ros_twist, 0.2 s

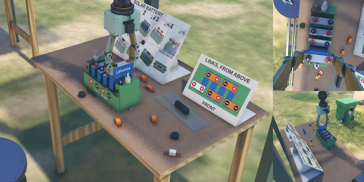R 521 -570 977, -1 0 -100, 100 -1 -1, 99. Base. Camera -320 -1713 1787, 53 65 -55, 79 -61 3

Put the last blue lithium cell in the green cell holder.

twist: {linear: {x: -0.003, y: 0.005, z: -0.011}, angular: {x: 0.00, y: 0.00, z: 0.00}}
gripper: {position: 0.090}
cmd_vel: {linear: {x: 0.000, y: 0.000}, angular: {z: 0.00}}
